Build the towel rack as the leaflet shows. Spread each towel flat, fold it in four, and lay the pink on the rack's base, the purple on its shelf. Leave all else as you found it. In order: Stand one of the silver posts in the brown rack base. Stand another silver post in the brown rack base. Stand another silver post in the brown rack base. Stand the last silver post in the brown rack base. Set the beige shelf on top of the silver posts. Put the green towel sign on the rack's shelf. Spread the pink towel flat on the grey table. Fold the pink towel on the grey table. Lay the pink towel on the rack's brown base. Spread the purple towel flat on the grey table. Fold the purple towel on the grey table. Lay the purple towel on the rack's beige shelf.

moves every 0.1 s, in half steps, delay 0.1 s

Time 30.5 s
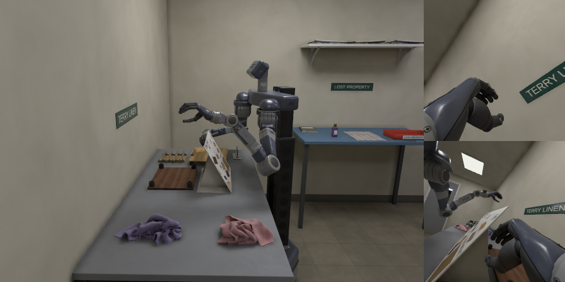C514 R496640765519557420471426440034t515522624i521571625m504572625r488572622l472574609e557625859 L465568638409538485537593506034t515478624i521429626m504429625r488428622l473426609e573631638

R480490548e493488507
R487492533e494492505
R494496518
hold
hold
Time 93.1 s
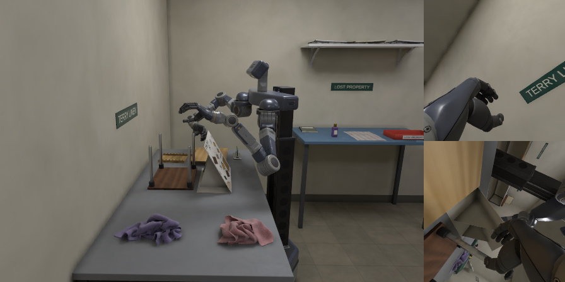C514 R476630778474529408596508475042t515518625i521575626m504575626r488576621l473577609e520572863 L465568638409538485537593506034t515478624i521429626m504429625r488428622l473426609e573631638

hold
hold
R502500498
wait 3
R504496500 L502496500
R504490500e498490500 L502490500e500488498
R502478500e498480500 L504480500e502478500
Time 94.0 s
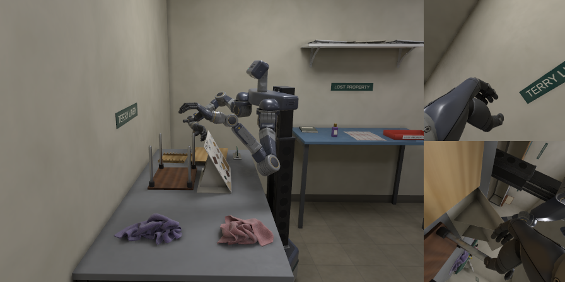C514 R476630778474529408597508475042t515518625i521575626m504575626r488576621l473577609e520572863 L465567638409538485537593506034t515478624i521429626m504429625r488428622l473426609e573631638

R502470500e496470500 L504468500e500470502
R502462500e498464500 L502460500e498462500
R502452500e498458500 L502454500e496454496
R502448500e500454500 L502448500e495452494
R502454500e500458500 L504452500e496456498
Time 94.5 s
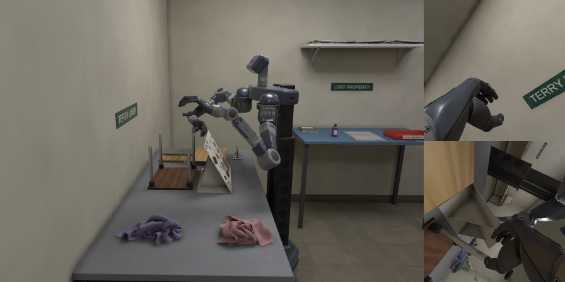C514 R476620778474529408597508475042t515518625i521575626m504575626r488576621l473577609e521563863 L465558638409538485537593506034t515478624i521429626m504429625r488428622l473426609e573621637

R502456500e498460500 L504456500e498460500
R502460500e498462500 L502460500e500462502
R502458500e498460500 L502458500e498458500
R502460500e498460500 L502460500e500460500
R502458500e498460500 L504458500e498460500
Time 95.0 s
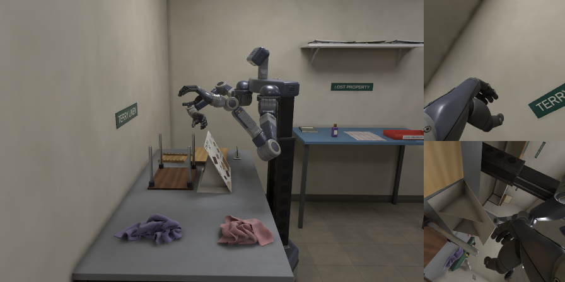C514 R476608778474529408596508475042t515518625i521575626m504575626r488576621l473577609e521551863 L465546638409538485537593506034t515478624i521429626m504429625r488428622l473426609e572609637

R502460498e498462500 L504460500e498462502
R502460498e498462500 L502460500e498460500
R504462500e498462500 L502462500e500462500
R504460500e498462500 L504460500e498462500
R502462500e498464500 L504462500e498464502
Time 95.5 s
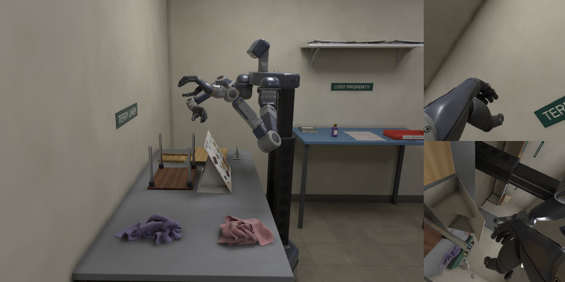C514 R476596778474529408597508475042t515518625i521575626m504575626r488576621l473577609e521538863 L465534638409538485537593506034t515478624i521429626m504429625r488428622l473426609e572596637

R502462500e498464500 L502462500e500462502
R502460500e498460500 L502460500e500458500
R502458500e498460498 L504458500e498458500
R502458500e498460500 L504458500e498460500
R502458500e498460500 L502458500e498460500
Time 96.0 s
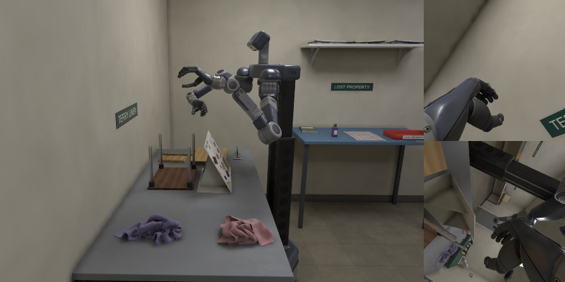C514 R476585777474529408596508475042t515518625i521575626m504575626r488576621l473577609e521527863 L465523638409538485537593506034t515478624i521429626m504429625r488428622l473426609e572585637

R502460500e498462500 L502460500e498460500
R502466500e496466500 L504466500e502466504
R504476500e494472499 L504476500e503472506
R504488500e496484500 L502486500e502484504
hold
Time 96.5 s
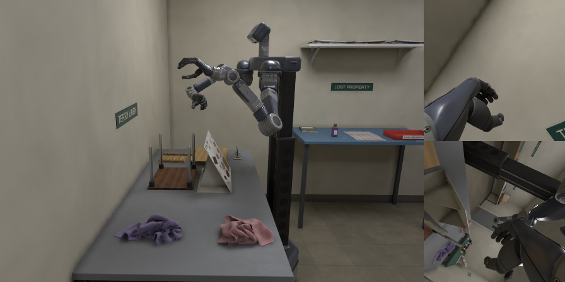C514 R476576778474529408597508475042t515518625i521575626m504575626r488576621l473577609e520519863 L465514638409538485537593506034t515478624i521429626m504429625r488428622l473426609e573577637

hold
hold
R502496500 B499500492
B496500478
B493500461
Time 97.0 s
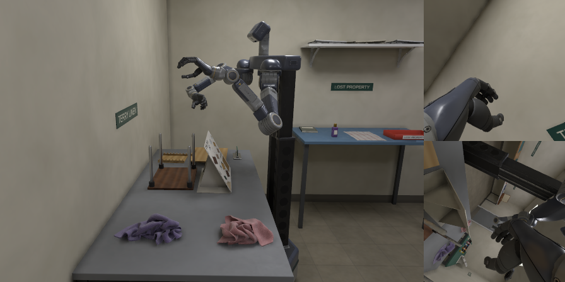C514 R477576778473529408596508474042t515518625i521575626m504575626r488576621l473577609e521518864 L464514639408538486537593505034t515478624i521429626m504429625r488428622l473426609e572577638

B490499448
B488499439
B488499435
B488500435
B489500441
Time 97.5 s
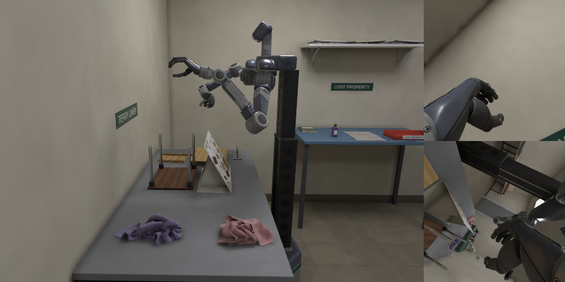C514 R492576805453528417588508453042t515518625i521575626m504575626r488576621l473577609e559518878 L448513672408538507538593497034t515478624i521429626m504429625r488428622l473426609e551577646

B491500451
B494500464
L501500496 B496500479
hold
hold
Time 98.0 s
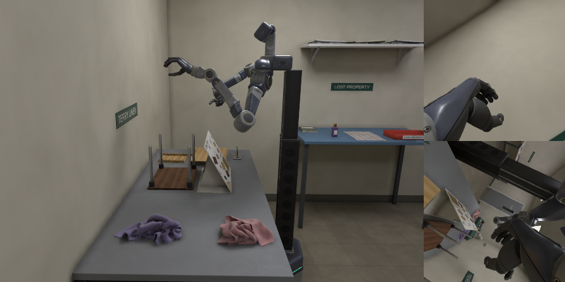C514 R504576818441528424580508441042t515518625i521575626m504575626r488576621l473577609e577518881 L442514693410538520537593491034t515478624i521429626m504429625r488428622l473426609e542577652

hold
hold
hold
hold
R505502503501496504500t500498500i500502500m500503500r500503500l500503500 L505510511503498495500t500506500i500493500m500494500r500494500l500494500
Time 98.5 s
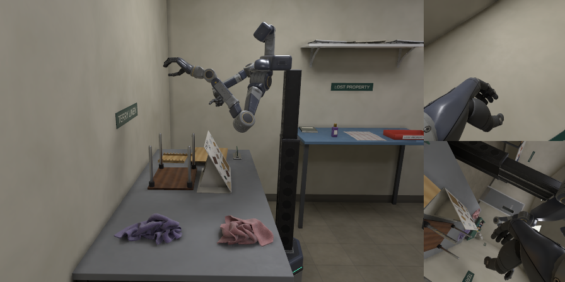C514 R504576818442529424580508441042t515518625i521575626m504575626r488576621l473577609e577518881 L442514692410538520537593491034t515478624i521429626m504429625r488428622l473426609e542577652

R505506509504492507500 L507526525507494489500
R507510515508488512500 L509544545512490484500t500505500
R509514522510482518500 L512562561514488477500
R512518526512478519500 L515570571517486472500
R512518526512478519500 L517572572519484471500
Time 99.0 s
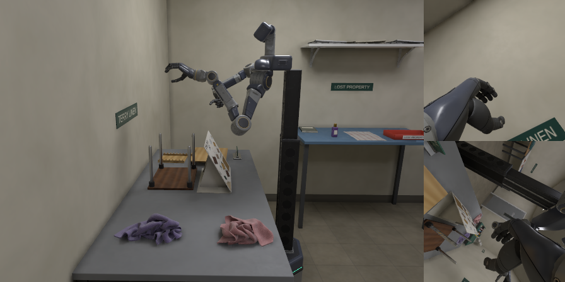C514 R506579821448527419585521452046t515516625i521577626m504578626r488578621l473580609e575519881 L444526704415550518551586504046t515483624i521422626m504423625r488422622l472420609e537587668

R511516524513478521500 L517574572519484471500e483522561
R511518524513478521500 L517576572519484471500
R511518524513478521500 L517576570518484470500
R511516522513478521500 L514576569518486470500
R511516524513478521500 L513576571518486470500
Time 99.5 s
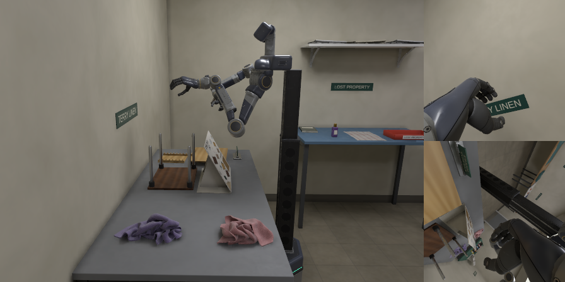C514 R509584829460528412587543474046t515516625i521577626m504578626r488579621l473580609e573520881 L449548725429569517570566527046t515484624i521422626m504423625r488422622l472420609e533592684

R511516524513478521500 L513576571518484470500e476498545
R511516524513478521500 L515576571519484471500e477496542
R511516522515478521500 L515576571519486471500e482496543
R513516521515478521500 L514576569518486470500e482494545
R513516521513478521500 L514576569518484470500e485494546
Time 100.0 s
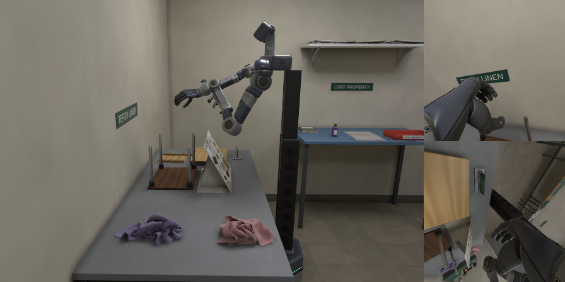C514 R511589835472531409580560497046t515516625i521577626m504578626r488579621l473580609e573519881 L452568743446582521579541546046t515484624i521422626m504423625r488422622l472420609e529592694

R511516522513478521500 L514578569519484471500e487494546
R511516522513478521500 L514578569519486471500
R511516522512478519500 L514578569520486471500
R511516522512478519500 L514576569520486471500
R513514521513478521500e508490500 L514578569518486470500
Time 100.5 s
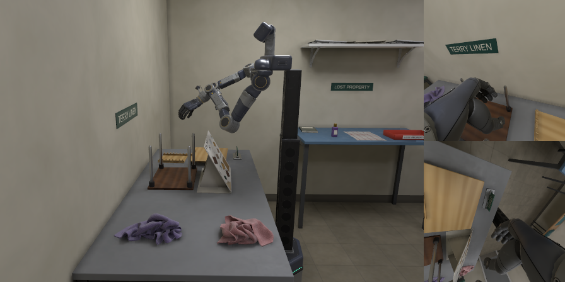C514 R515595843487539409563575522046t515516625i521577626m504578626r488579621l473580609e576519881 L457593766469590531577505564046t515484624i521422626m504423625r488422622l472420609e526590710

R513514521515480521500 L514578569518484470500
R511518522515480521500 L516576566519484471500
R508522520513478521500 L517576564519486473500
R498536521515482521500 L524572551518484476500
R488554522519486521500 L534568538516482478500
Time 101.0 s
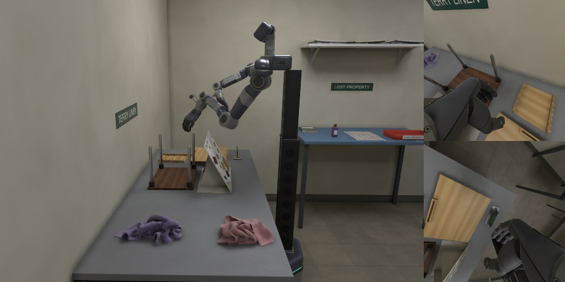C514 R517601850496548412539581543046t515516625i521577626m504578626r488579621l473580609e579518881 L462615786488589543564473572046t515484624i521422626m504423625r488422622l472420609e527588721

R476572524521488521500 L544566522515480481500
R467584522523492520500 L549560510514480483500
R463592522525494522500 L552558505512480486500
R463594524525494522500 L554558505512478486500e525518493
R463594524523494522500 L554558505512478486500
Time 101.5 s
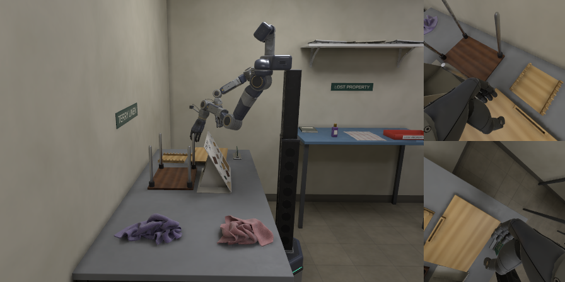C514 R510622857494562422520577560046t515516625i521577626m504578626r488579621l473580609e575527882 L473631791494585553545455577046t515484624i521422626m504423625r488422622l472420609e533592722

R463592524523494522500 L552558505512480486500
R465590523523496520500 L552556505512480486500
R466582521522496518500e481564487 L547552503511482486500
R475562516517496516500 L536538502507488489500
R486540510512498511500 L523522501507492494500
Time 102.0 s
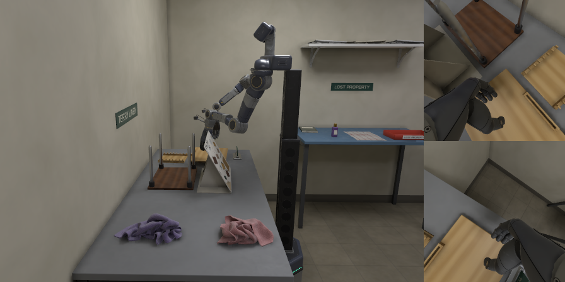C514 R498649864485576437500564577046t515516625i521577626m504578626r488579621l473580609e568545879 L488649794494579561521441578046t515484624i521422626m504423625r488422622l472420609e542597720

R493518506 L513510500503496497500
R498504501
L501498498
hold
hold
hold
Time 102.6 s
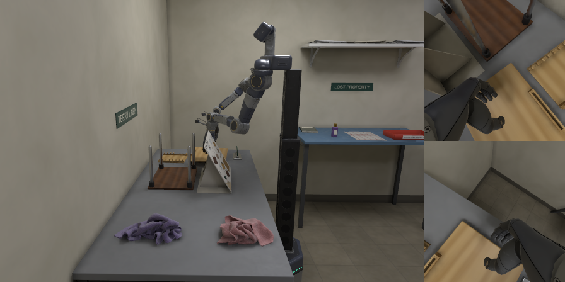C514 R497653866482578439498561579046t515516625i521577626m504578626r488579621l473580609e567547878 L490651794494578562517439578046t515484624i521422626m504423625r488422622l472420609e542597720

R503496497 L501498496
L500498494
hold
R501498498
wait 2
R501508498
R501520496
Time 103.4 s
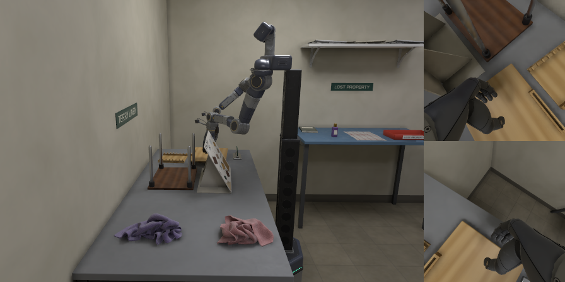C514 R497653866482578439498561579046t515516625i521577626m504578626r488579621l473580609e567547878 L490651794494578562517439578046t515484624i521422626m504423625r488422622l472420609e543597719

R500534494502500499500
R499544496
R499546496
R501540496
R502532491e496532487
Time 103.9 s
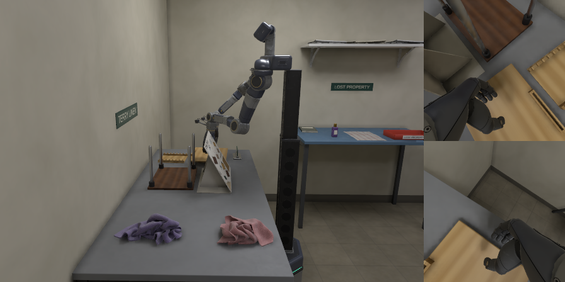C514 R496665865483578440498561579046t515516625i521577626m504578626r488579621l473580609e564556874 L490651794494578562517439578046t515484624i521422626m504423625r488422622l472420609e543597719

R500522487e500528487
R501512481e502520491
R501504477e500512494
R499500475
R499498475
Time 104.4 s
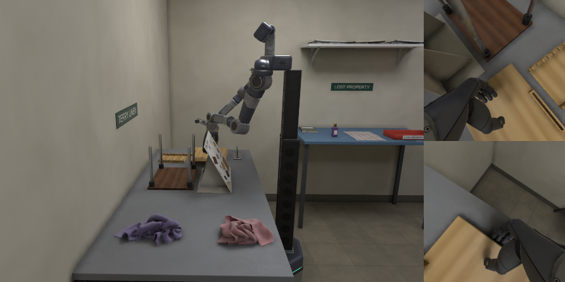C514 R496669862482578440498561579046t515516625i521577626m504578626r488579621l473580609e564560873 L490651794494578562517439578046t515484624i521422626m504423625r488422622l472420609e543597719

R500498479
R500498487
R502498493
hold
hold
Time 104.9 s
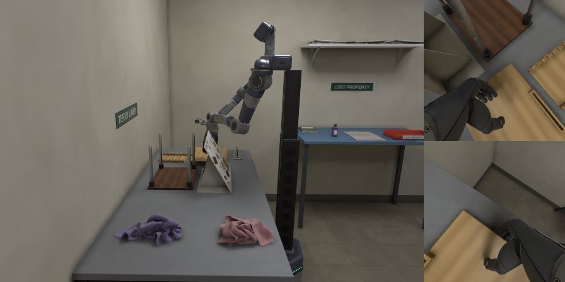C514 R496669858482578440498561580047t515516625i521578626m504578626r488579621l473580609e563560872 L490651794494578562517439578046t515484624i521422626m504423625r488422622l472420609e543597719

Rt500506500m500495500r500496500l500497500
Rt500507500m500494500r500495500l500496500
Rm500494500r500495500l500496500
Rt500505500m500494500r500495500l500501500
R501498496t500505500m500494500r500495500l500501500
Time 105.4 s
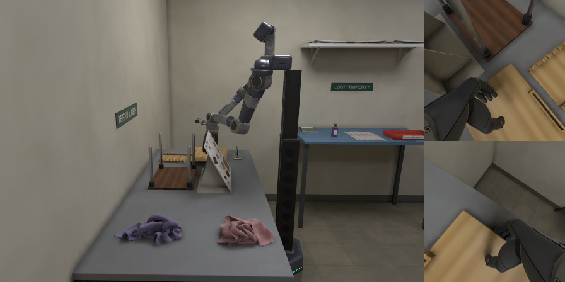C514 R496669858482578440498561579036t515523625i521578626m504571626r488572621l473577609e563560872 L490651794494578562517439578046t515484624i521422626m504423625r488422622l472420609e543597719

Rt500505500m500494500r500495500
Rt500505500m500494500r500495500
Rt500505500m500494500r500495500
Rt500502499i500497499m500498499r500498500
Rt500509497i499494499m500497498
Rt501515495i499492499m500496498r500498499
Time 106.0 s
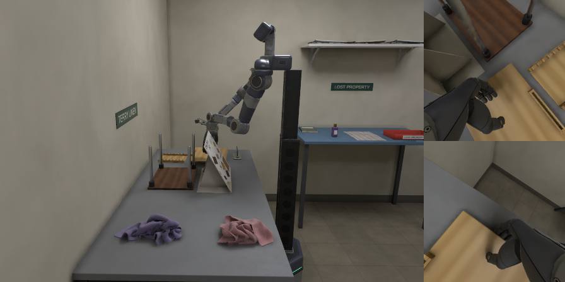C514 R495669858482578440498561579028t515528625i521577625m504565626r488566622l473578609e563560872 L490651794494578562517439578046t515484624i521422626m504423625r488422622l472420609e543597719

Rt501517495i500493499m500496498
Ri500493499m500495498
R502498499i500493499
hold
hold
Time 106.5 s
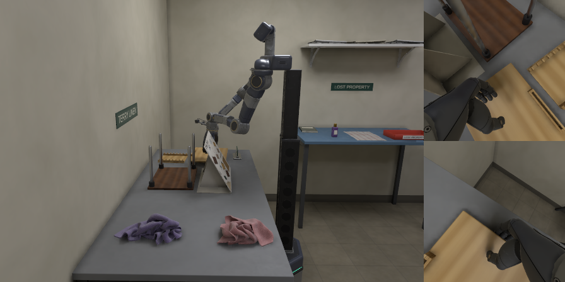C514 R495669857482577439498562579023t516531624i521574625m504564625r488566621l473578609e563560872 L490651794494578562517439578046t515484624i521422626m504423625r488422622l472420609e543597719

hold
hold
hold
hold
hold
hold
hold
hold
hold
hold
hold
hold
hold
hold
Rt500514496
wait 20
Rt499513496r500497499
hold
hold
R502498499504500501500
hold
hold
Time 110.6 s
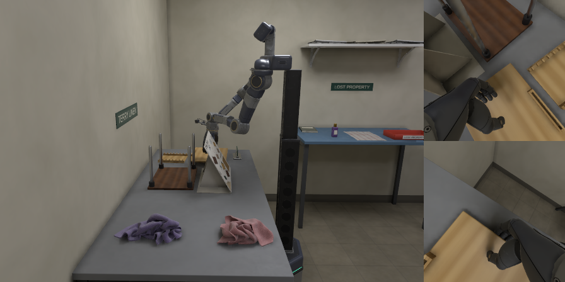C514 R496669857482577439498562579022t515531624i521574625m504564625r487565621l473578609e564560872 L490651794494578562517439578046t515484624i521422626m504423625r488422622l472420609e543597719

hold
hold
hold
hold
hold
hold
hold
hold
hold
R500500500
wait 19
Rm500497499
hold
hold
hold
hold
hold
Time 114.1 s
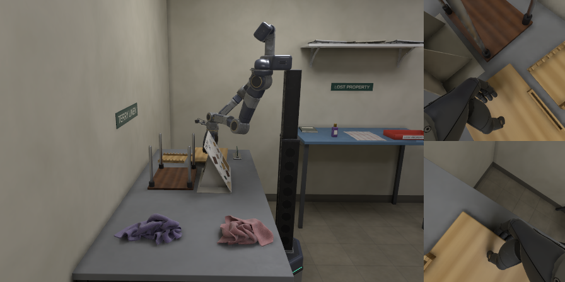C514 R495669858482577439498562579022t515531624i521574625m504564625r487565621l473578609e564560872 L490651794494578562517439578046t515484624i521422626m504423625r488422622l472420609e543597719

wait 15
R502500501
R503498510
R502498522
R505498538
R506498548t500515495i500494499m500496499
R507498552
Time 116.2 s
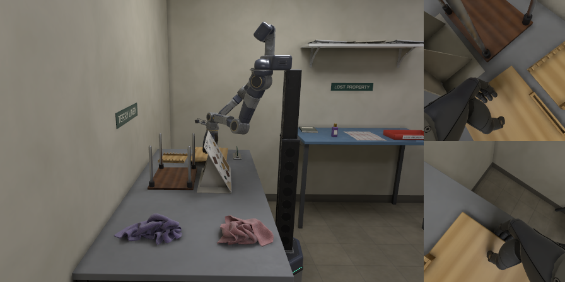C514 R496669862482577439498562579022t515531624i521572625m504563625r488565621l473578609e565561872 L490651794494578562517439578046t515484624i521422626m504423625r488422622l472420609e543597719

R507498550
R506498546t502515495i500494499m501495498r500499500
R504496541
R504498526
R502498514
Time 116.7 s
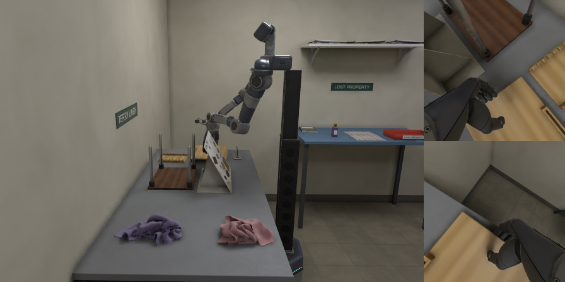C514 R497669875482577439498562579021t515532624i521572625m504563625r487565621l473578609e567563872 L490651794494578562517439578046t515484624i521422626m504423625r488422622l472420609e543597719

hold
hold
hold
L501510498
L503522495500498500500
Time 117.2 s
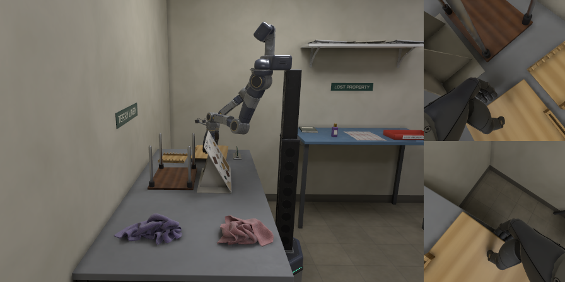C514 R497669876482577439498562579020t515532623i521572625m504563625r487565621l473578609e567563872 L490651794494578562517439578046t515484624i521422626m504423625r488422622l472420609e543597719

L503538495
L503548495
L503550495
Rt500514496i500493499 L503546497
L502538501
